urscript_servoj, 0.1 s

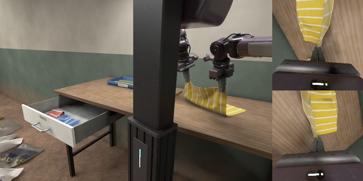R joints -3 38 -54 127 -19 -87 6, 289 -84 991, 31 -5 -95, 92 -24 31, 2. L joints 81 49 -125 125 -41 -41 46, 347 144 990, 29 -11 -95, -92 24 -31, 2. Torso joints 944. Base. Camera -515 -378 1202, 62 73 -28, 76 -65 0
servoj([-0.0543, 0.6615, -0.9426, 2.2173, -0.3401, -1.5122, 0.0984]) # right
rq_move(251) # right
servoj([1.4173, 0.8527, -2.1879, 2.1810, -0.7105, -0.7082, 0.7978]) # left
rq_move(251) # left
set_torso([0.944])
set_base([0.000, 0.000, 0.0000])

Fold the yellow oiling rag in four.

servoj([-0.0559, 0.6603, -0.9409, 2.2175, -0.3406, -1.5127, 0.0962]) # right
rq_move(254) # right
servoj([1.4178, 0.8526, -2.1877, 2.1811, -0.7116, -0.7074, 0.7976]) # left
rq_move(255) # left
